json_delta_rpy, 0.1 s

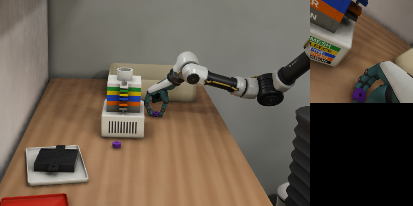R 510 -509 16, 0 0 -100, 86 -51 1, 19, tips 15 29 124, 23 63 125, 6 64 125, -10 43 56, -22 42 51. Base. Camera 948 1258 623, -23 -93 -30, -97 22 5

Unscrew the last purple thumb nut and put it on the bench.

{"arm": {"grip": 0.05, "thumb": {"thumb_x": 0.0, "thumb_y": -4.0, "thumb_z": 1.7}, "index": {"index_x": -0.1, "index_y": 3.5, "index_z": 1.7}, "middle": {"middle_x": 0.2, "middle_y": 2.1, "middle_z": 0.3}}}
